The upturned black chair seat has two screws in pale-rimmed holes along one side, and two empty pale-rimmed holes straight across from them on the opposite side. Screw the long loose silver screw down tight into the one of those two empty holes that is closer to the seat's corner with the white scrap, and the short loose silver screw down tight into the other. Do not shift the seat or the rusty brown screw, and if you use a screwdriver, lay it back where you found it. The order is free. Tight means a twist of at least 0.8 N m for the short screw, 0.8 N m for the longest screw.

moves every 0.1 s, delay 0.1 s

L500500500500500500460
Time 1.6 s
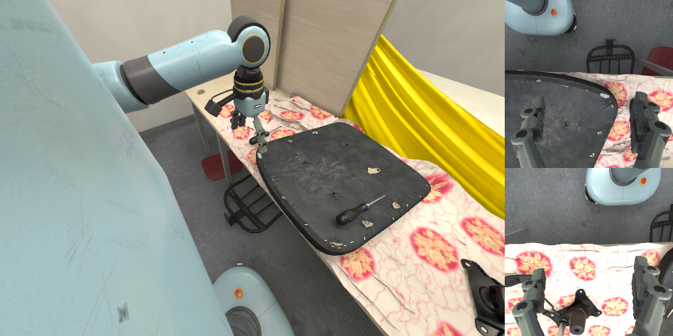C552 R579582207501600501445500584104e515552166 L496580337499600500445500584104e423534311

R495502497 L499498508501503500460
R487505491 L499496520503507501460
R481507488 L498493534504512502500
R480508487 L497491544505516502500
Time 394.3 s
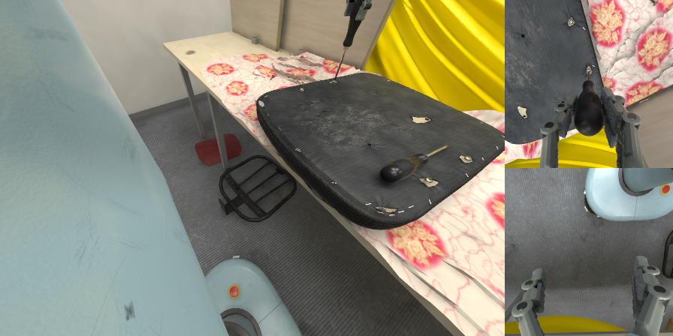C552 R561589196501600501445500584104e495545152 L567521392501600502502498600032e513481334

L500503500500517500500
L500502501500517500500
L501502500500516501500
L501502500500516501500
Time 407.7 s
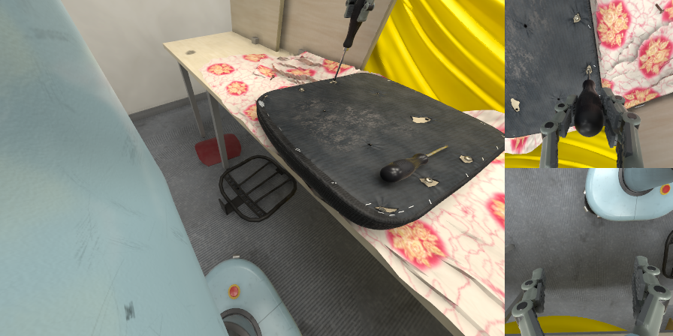C552 R561589196501600501445500584104e495545152 L568522392500600501490499600032e515476334

L500502501500517500500
L500502501500517500500
L500502501500516500500
L500502501500516500500
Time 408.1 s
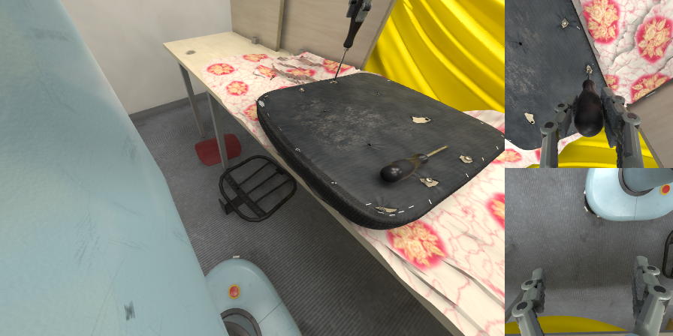C552 R561589196501600501445500584104e495545152 L568522392500600501512499599032e514476334

L501502501500517501500
L501502500501517501500
L500502500501516500500
L500502501500516500500
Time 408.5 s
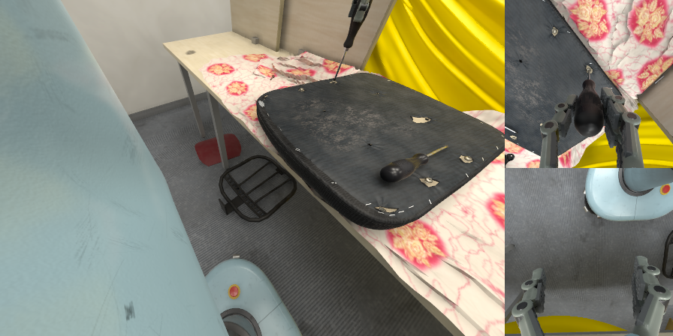C552 R561589196501600501445500584104e495545152 L568522392500600501535499594032e515474334

L500502501500517500500
L500502500501517500500
L501502500501516500500
L501502502500516500500
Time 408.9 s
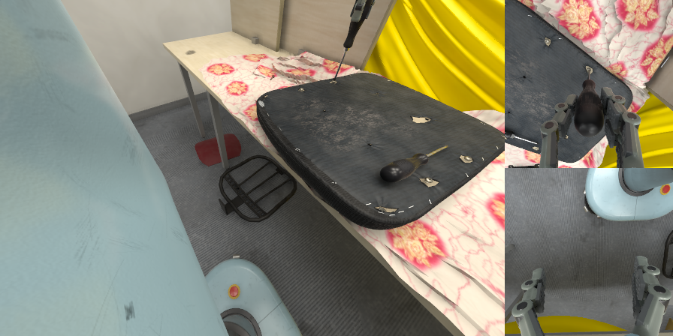C552 R561589196501600501445500584104e495545152 L568522392500600501559499581032e515475334

L501502502500517500500
L501502502500517500500
L501502500501517500500
L501502500501516500500
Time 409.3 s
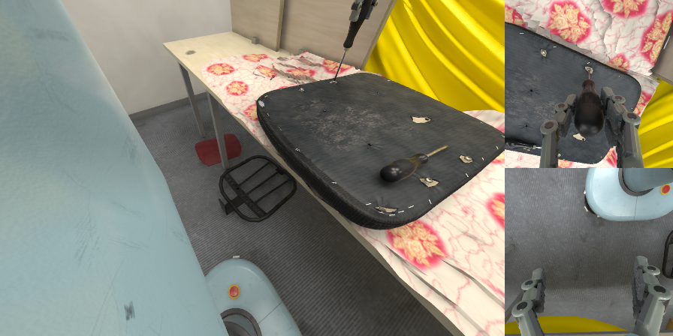C552 R561589196501600501445500584104e495545152 L569522393500600500577500564032e515473334

L502502501500516500500
L502502501500517500500
L502502500501517500500
L502502501500516500500
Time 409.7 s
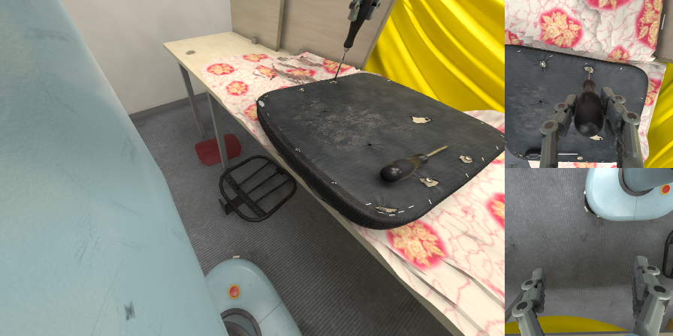C552 R561589196501600501445500584104e495545152 L569522393499600501590500543032e515471334

L500502501500516499500
L500502501500517499500
L501502501500517500500
L502501501500516500500
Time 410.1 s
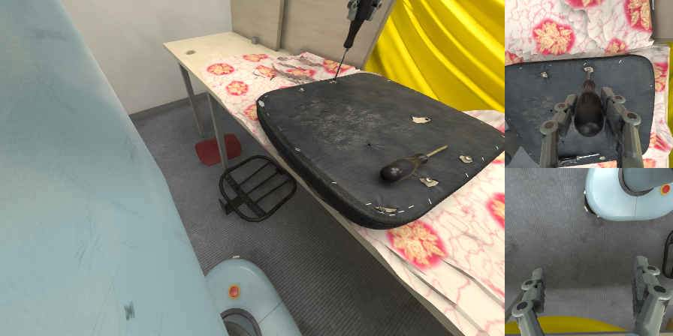C552 R561589196501600501445500584104e495545152 L569522393500600501598500520032e515470334

L502502499501516500500
L500502501500516499500
L500502501500517499500
L502501500500517500500
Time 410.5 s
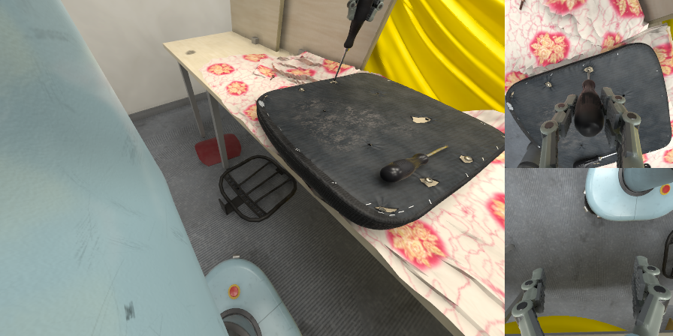C552 R561589196501600501445499584104e495545152 L569522393500600501600500496032e515471334

L502501500500516500500
L502501500500516500500
L500501500500513499500
hold
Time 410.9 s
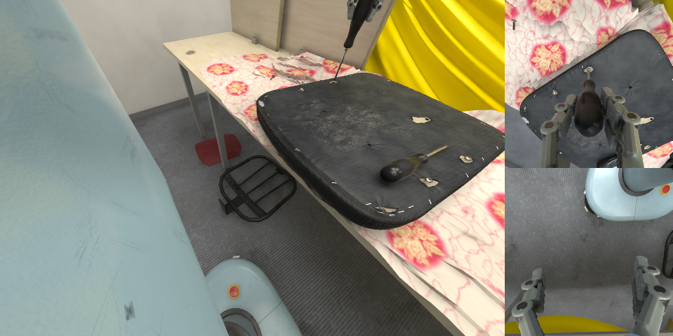C552 R561589196501600501445500584104e495545152 L569522392499600501596501472032e516471334

hold
hold
L501497500
L500493500500497499500
L501492500500479499500
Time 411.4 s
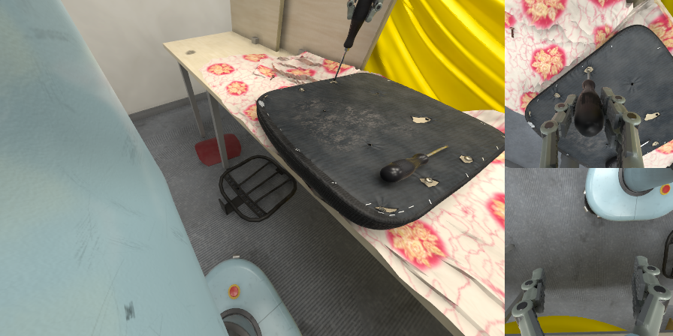C552 R561589196501600501445500584104e495545152 L569522392499600501595501470032e515473334

L500496501500460499500
L501498501500451499500
L499499501500450498500
L499498501500450498500
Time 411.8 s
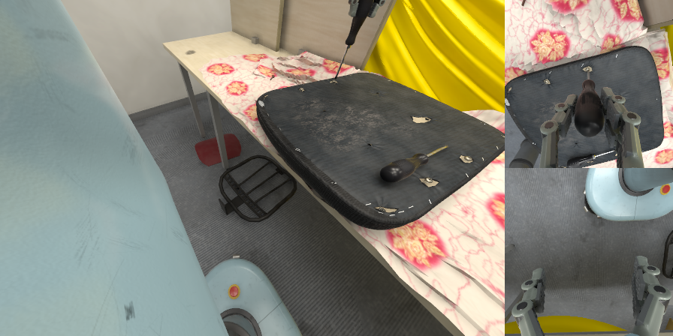C552 R561589196501600501445500584104e495545152 L570520393500600501596500526032e515471334

L499500500500450499500
L499499499500450499500
L499500499500450499500
L498500500500449498500
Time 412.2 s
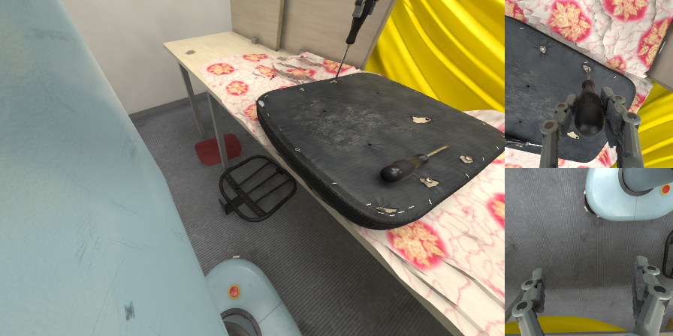C552 R561589196501600501445500584104e495545152 L569520393500600502554498584032e515473334

L498498499500449498500
L499500500499450499500
L500500500499450499500
L499498499500449498500
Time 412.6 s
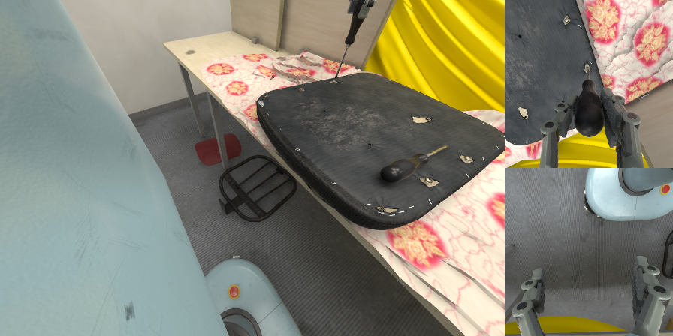C552 R561589196501600501445500584104e495545152 L569520393500600502482498598032e515473334

L498499499500449498500
L498500500499450498500
L498500499499450498500
L500499498500449499500
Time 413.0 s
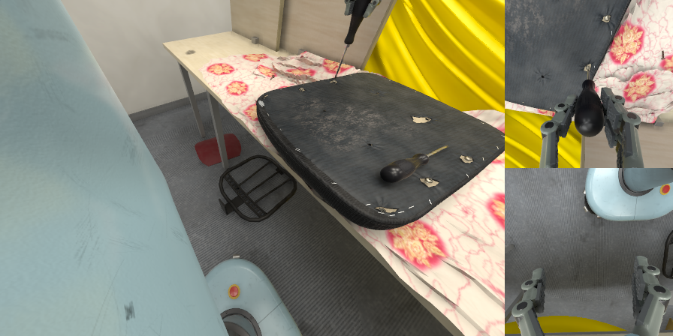C552 R561589196501600501445500584104e495545152 L568520393501600502420499560032e514477334

L499500500499449499500
L499499500499450498500
L498499500499450498500
L499499498500450498500
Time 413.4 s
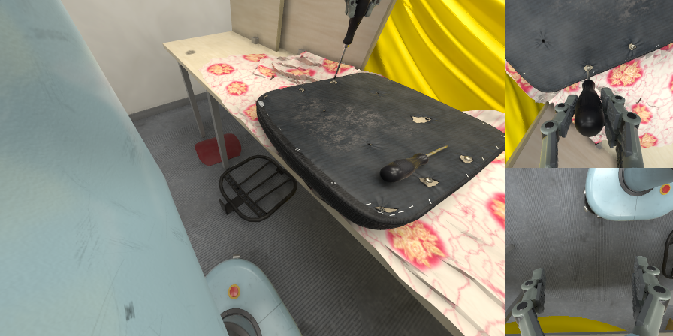C552 R561589196501600501445500584104e495545152 L568520393501600502401501490032e514477334

L500499497500449498500
L500500498499449498500
L499500500498450498500
L499500499499450498500
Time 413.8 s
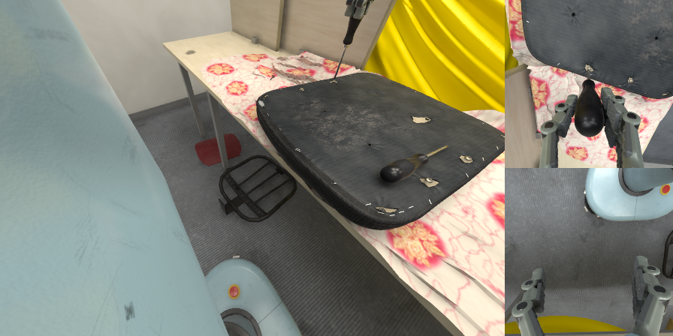C552 R561589196501600501445500584104e495545152 L568520392501600502427503431032e514480334

L501499499499453499500
L500499500499470499500
hold
L500500500500498500500
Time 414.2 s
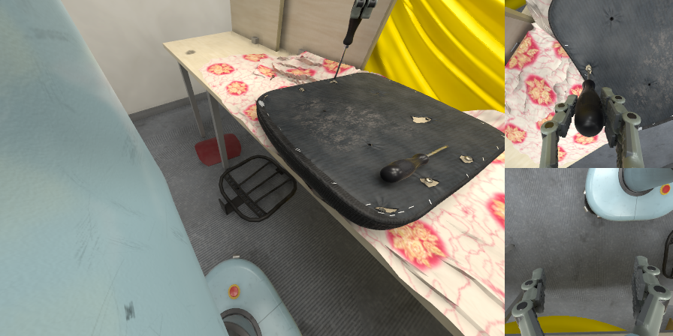C552 R561589196501600501445500584104e495545152 L568520392502600502481502402032e514479334

hold
hold
hold
L499499500
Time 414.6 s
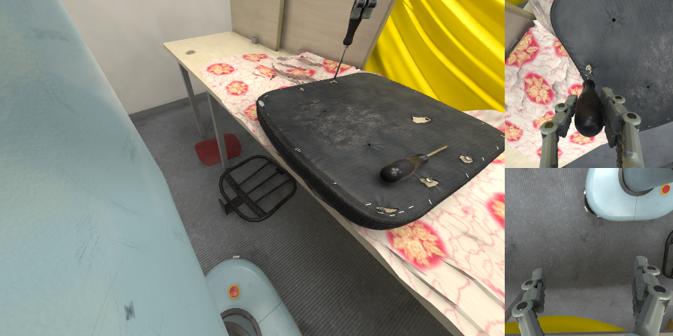C552 R561589196501600501445500584104e495545152 L568521392502600502483502402032e514479334

hold
L499500499
L499500498
hold
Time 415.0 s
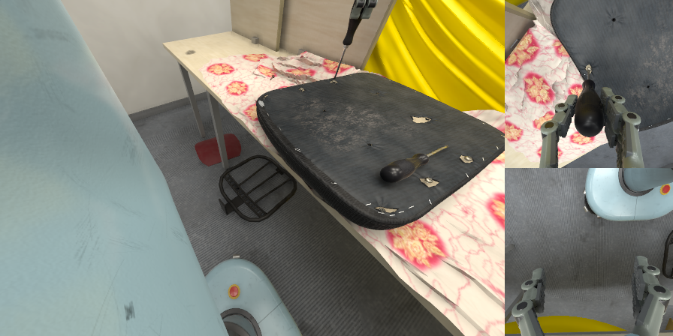C552 R561589196501600501445500584104e495545152 L568521392502600502483502402032e514480334

hold
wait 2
L500500499
hold
L500501499
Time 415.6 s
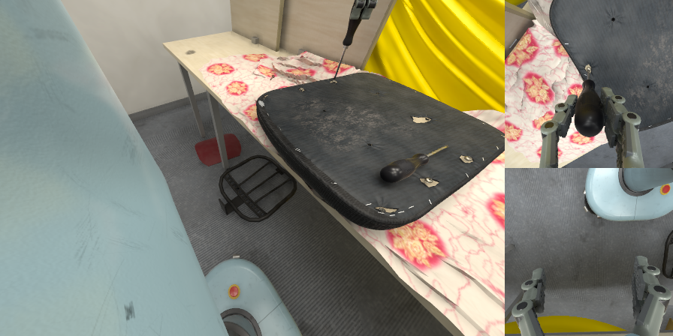C552 R561589196501600501445500584104e495545152 L568521392502600502483502402032e513481334

L500501500
L500501500
L500500500
L500500500
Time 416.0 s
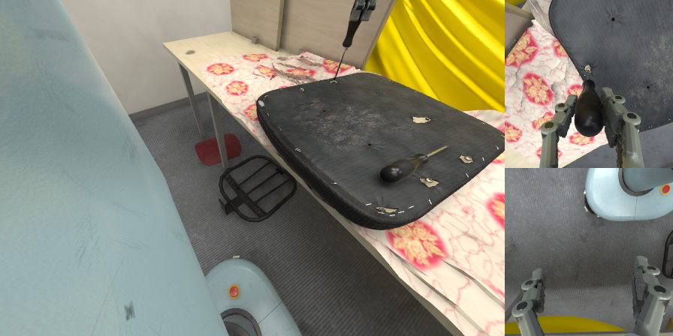C552 R561589196501600501445500584104e495545152 L568522392502600502483502402032e513481334

L500501500
hold
hold
hold
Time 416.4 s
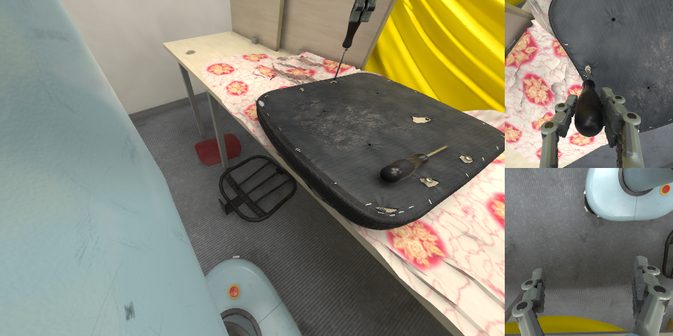C552 R561589196501600501445500584104e495545152 L568522392502600502483502402032e514480334

L499501499
L500502499
L499503500500503500500
L499503500500510500500
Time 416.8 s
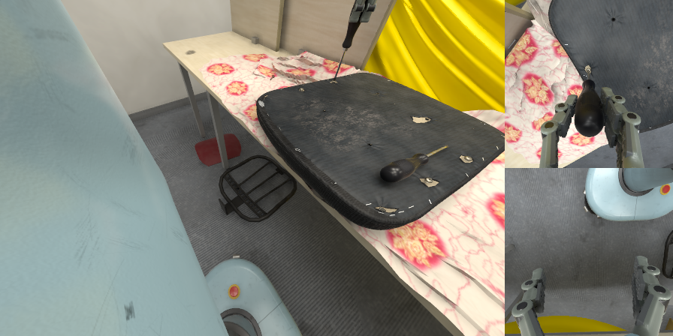C552 R561589196501600501445500584104e495545152 L568522392502600502482502402032e514481334

L499502500500515500500
L500502499501516501500
L500503499501517501500
L501503501500517501500
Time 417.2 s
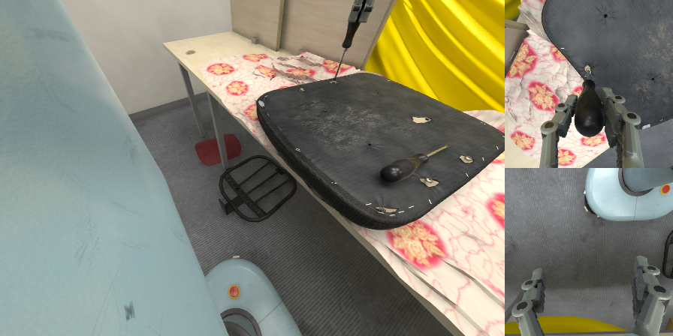C552 R561589196501600501445500584104e495545152 L568522391502600502463503407032e513482334

L499502501500517500500
L499503501500517500500
L499503501500517500500
L501503499501517501500
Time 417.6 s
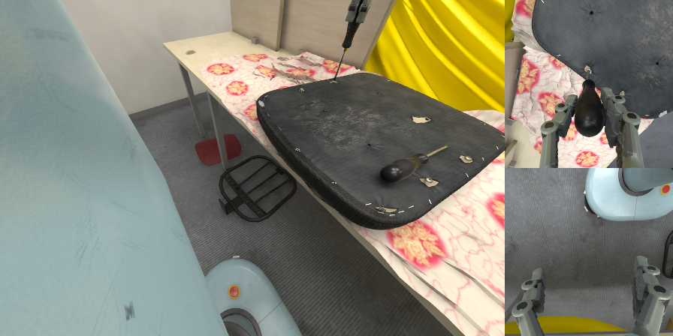C552 R561589196501600501445500584104e495545152 L568522392502600502441503419032e513481334

L501502499501517501500
L499503501500517500500
L500502501500516500500
L499502501500516500500
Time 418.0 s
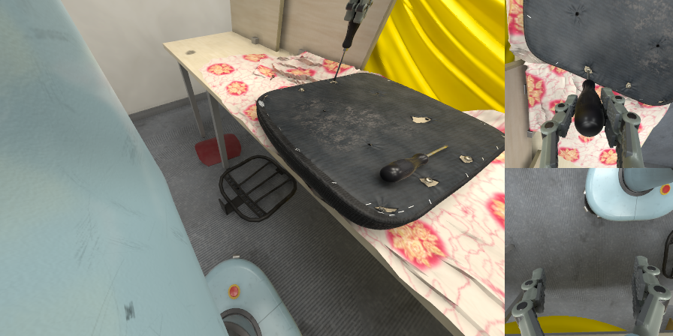C552 R561589196501600501445499584104e495545152 L568522392502600502423503436032e513481334

L500502500501517500500
L500503501500517500500
L500502501500517500500
L500502500501517500500
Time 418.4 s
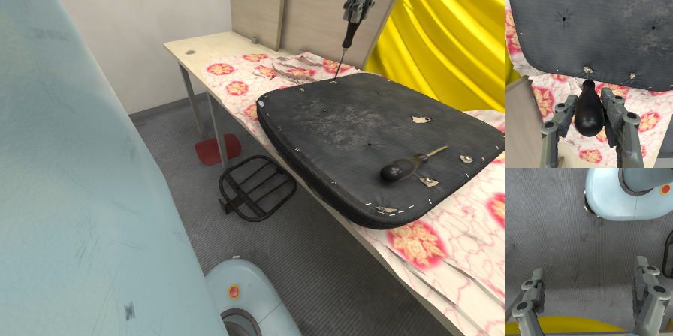C552 R561589196501600501445500584104e495545152 L568522392502600502410502456032e513481334

L500503500501517500500
L500503501500517500500
L500502501500517500500
L500502501500517500500
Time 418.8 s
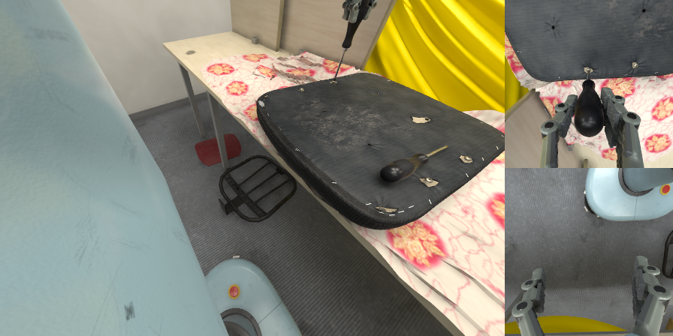C552 R561589196501600501445500584104e495545152 L568522392502600501402502480032e513481334

L500502500501517500500
L500503500501517500500
L502502499501517501500
L502502501500517501500
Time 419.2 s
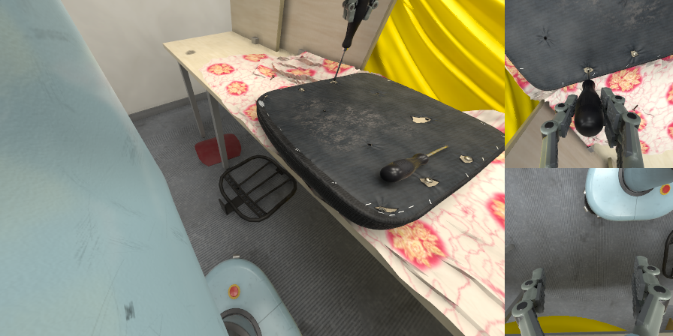C552 R561589196501600501445500584104e495545152 L567522392502600502400502504032e513481334

L501503501500517500500
L499503500500516499500
L501502500500517500500
L500502500500517500500
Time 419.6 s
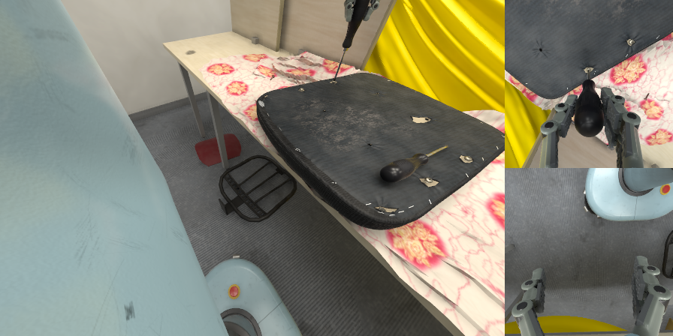C552 R561589196501600501445500584104e495545152 L568522392502600502404501528032e514480334

L500502500500517500500
L500503500500517500500
L501502500500517500500
L501502500500516500500
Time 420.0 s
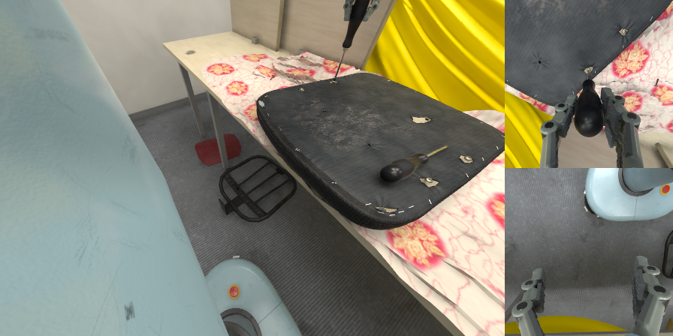C552 R561589196501600501446500584104e495545152 L568522392502600502414501551032e514480334

L501502500500516500500
L500502500500517500500
L500503500500517500500
L500503500500517500500
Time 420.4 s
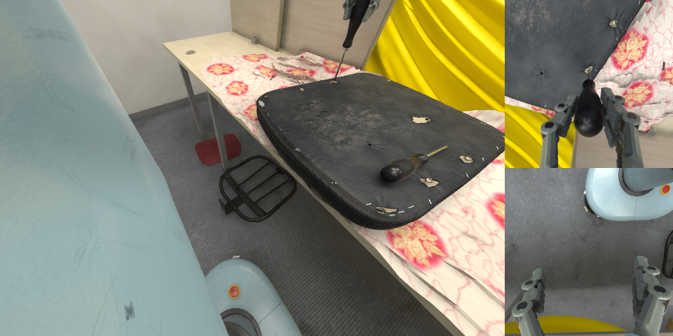C552 R561589196501600501445500584104e495545152 L568522392502600502428500570032e513480334

L500502500500517500500
L500502500500517500500
L500502500500517500500
L500502500500517500500
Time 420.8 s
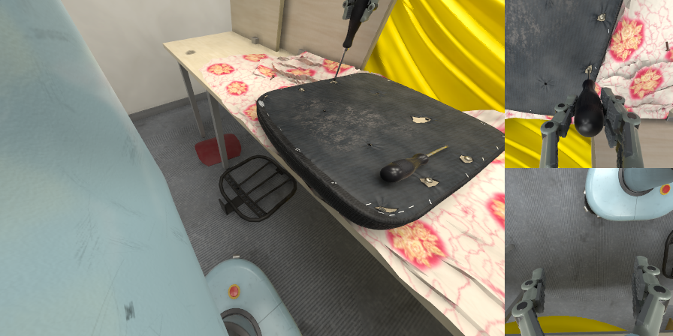C552 R561589196501600501445500584104e495545152 L568522392502600502445500583032e513480334

L501502500500516501500
L501503500500516501500
L500502500500517500500
L500502500500517500500
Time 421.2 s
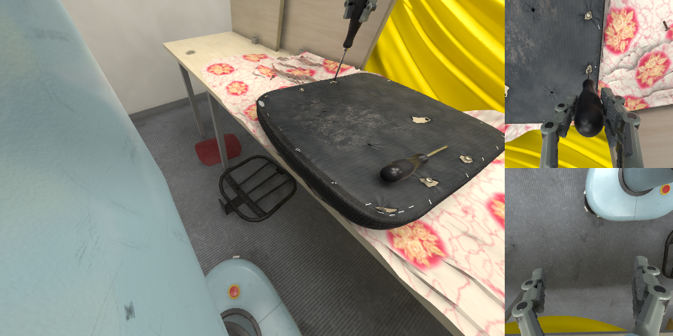C552 R561589196501600501445500584104e495545152 L568522392501600502469499595032e514479334

L499502500500517500500
L501502500500517501500
L501502500500517501500
L499503500500516500500
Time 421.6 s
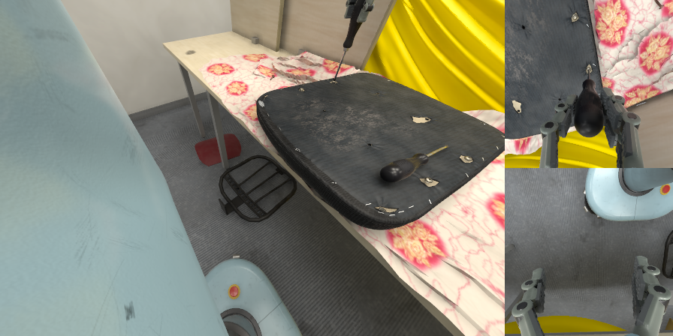C552 R561589196501600501445500584104e495545152 L568522392501600501494499600032e514477334

L500503500500516500500
L499503500500517500500
L501502498501517501500
L501502500500517501500
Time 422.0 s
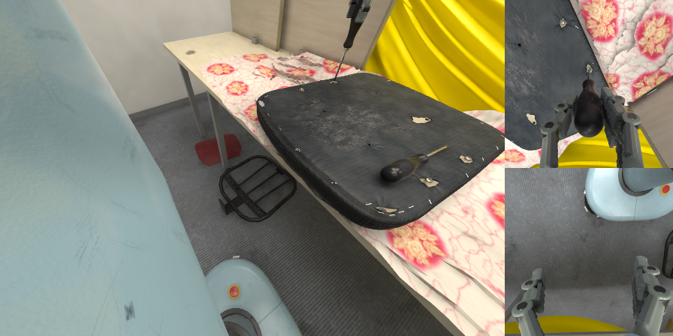C552 R561589196501600501445500584104e495545152 L568522392502600501518498598032e514479334

L499502500500517500500
L499502500500516500500
L499502500500516500500
L501502500500517501500
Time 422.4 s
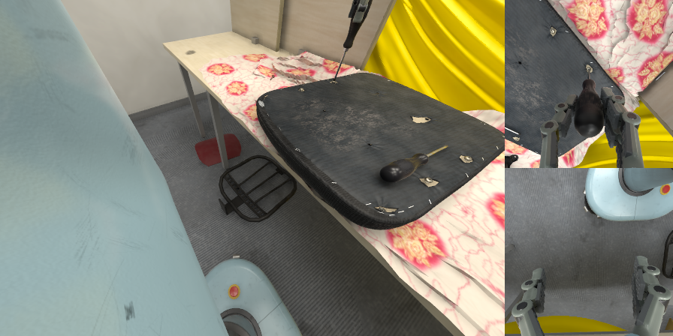C552 R561589196501600501445500584104e495545152 L568522392502600501541498591032e514479334

L501502501500517501500
L499502499501516500500
L499502499501516500500
L499502501500517500500
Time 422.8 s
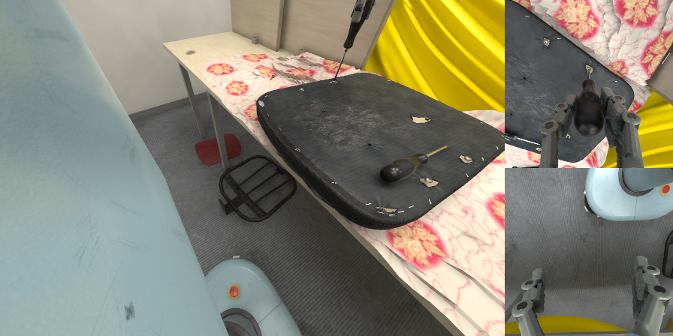C552 R561589196501600501445499584104e495545152 L568522392501600502562498579032e514480334

L501502501500517501500
L501502501500516501500
L500502499501516500500
L500502499501517500500
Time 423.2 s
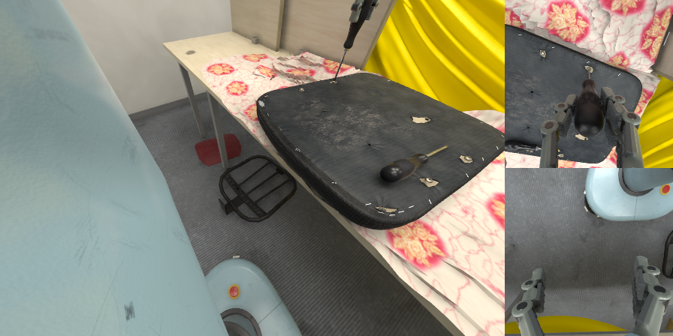C552 R561589196501600501445500584104e495545152 L569522392501600501579499561032e514478334

L500502501500517500500
L500502501500517500500
L500502501500516500500
L500502499501516500500
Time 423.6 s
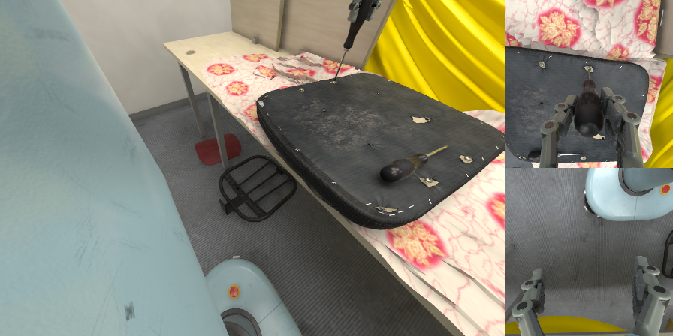C552 R561589196501600501445500584104e495545152 L568522392501600501592499540032e514478334

L500502499501517500500
L500502501500517500500
L500502501500516500500
L501502501500516500500
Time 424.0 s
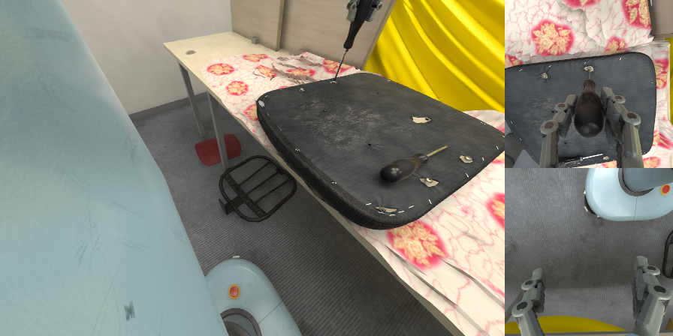C552 R561589196501600501445500584104e495545152 L568522392501600501599499517032e514479334

L501502501500517500500
L501502501500517500500
L500502499501517500500
L499502499501518499500
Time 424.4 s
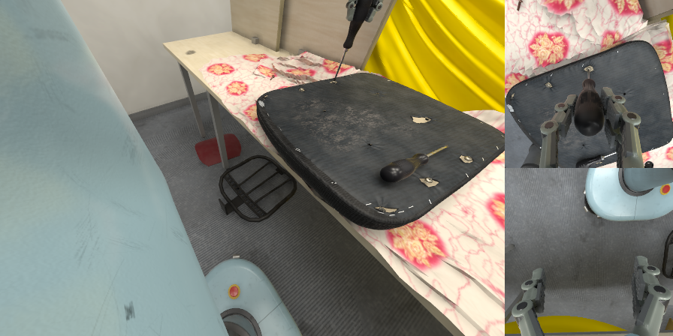C552 R561589196501600501445500584104e495545152 L569522392500600501600500494032e514478334

L499502499500515500500
hold
hold
hold
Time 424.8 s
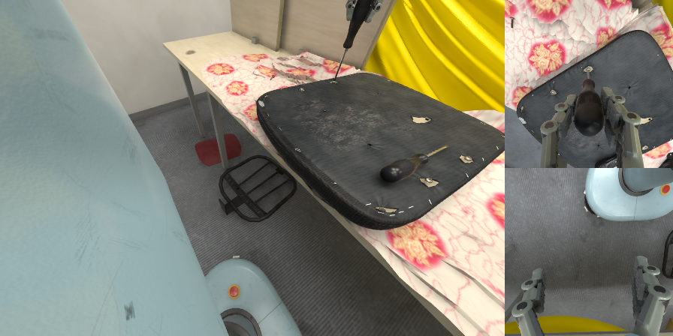C552 R561589196501600501445500584104e495545152 L568523392501600502598499480032e514480334

L499502499500503500500
L499502499500505500500
L499502499500507500500
L501501499500508501500
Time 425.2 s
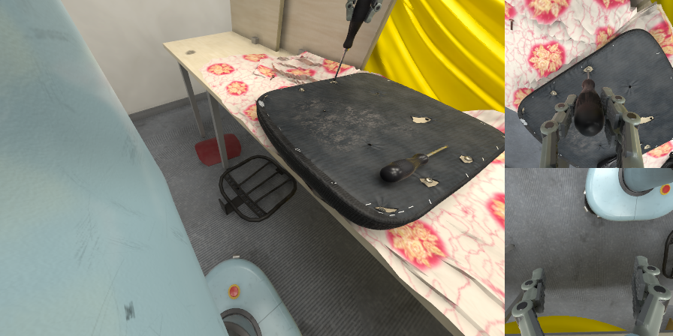C552 R561589196501600501445500584104e495545152 L568523392502600502597499477032e514481334

L500501499500508501500
L499501499500508500500
L499502499500508500500
L499502500499508500500
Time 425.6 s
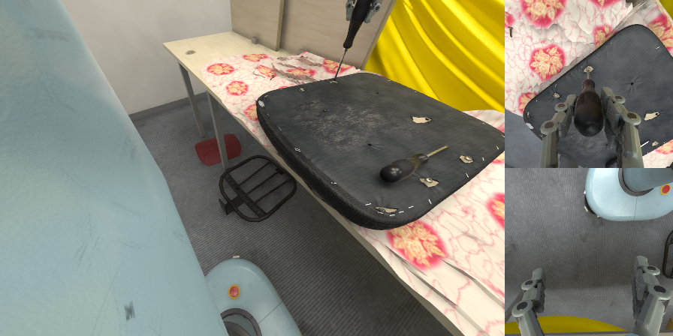C552 R561589196501600501445500584104e495545152 L568523392501600502595499469032e514481334

L500501500499507500500
L501501499500504500500
L501501499500503500500
L501501499500503500500
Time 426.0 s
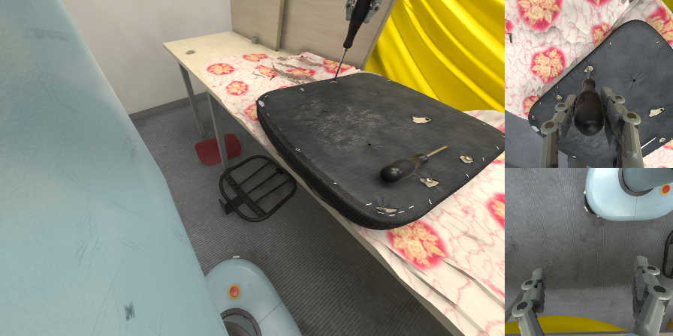C552 R561589196501600501445500584104e495545152 L568523392501600502593500462032e514480334

L501501501499503500500
L501501499500503500500
L500501499500504500500
L498502499500506499500
